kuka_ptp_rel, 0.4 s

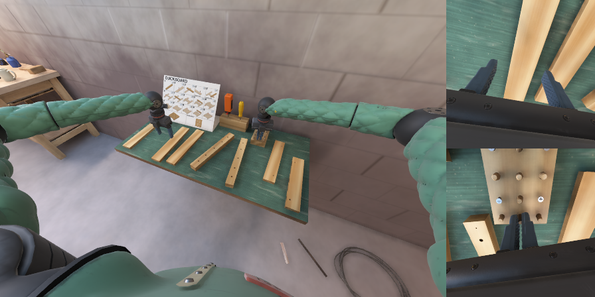R joints 86 30 -101 89 -94 76 -119, 839 -72 57, 0 0 -100, 0 -100 0, 6. L joints 82 68 -94 104 84 -79 25, 731 466 89, 0 0 -100, -20 -98 0, 73. Torso joints 688. Base. Head 11 45. Camera 145 19 648, 68 13 -72, 18 -98 0

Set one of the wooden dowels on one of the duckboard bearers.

R: PTP_REL {A1 2.04, A2 0.59, A3 1.11, A4 3.06, A5 1.19, A6 2.24, A7 2.07}
R: GRIP(0.1)
